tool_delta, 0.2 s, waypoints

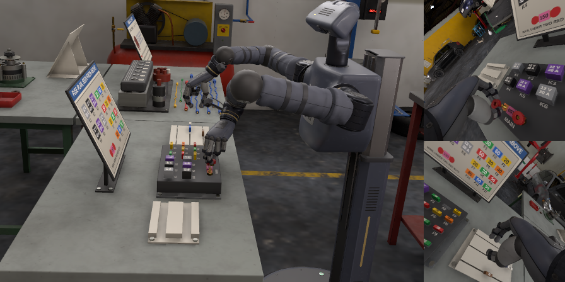R -36 571 1943, 0 100 0, -100 0 -4, 23, tips 14 28 124, 24 66 125, 6 65 125, -10 40 66, -22 39 60. L 29 648 1573, -7 99 -12, 50 14 86, 16, tips 15 -31 124, 24 -60 125, 6 -63 125, -10 -43 56, -22 -42 51. Base. Camera 1554, 2 35 94, 100 -5 0

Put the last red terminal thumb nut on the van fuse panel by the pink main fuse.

R500500500500500500499t500500500i500500500m500500500r500500500l500500499 L500500502500500500485t500484495i499507498m500509496r500500500l500500500 B500500500
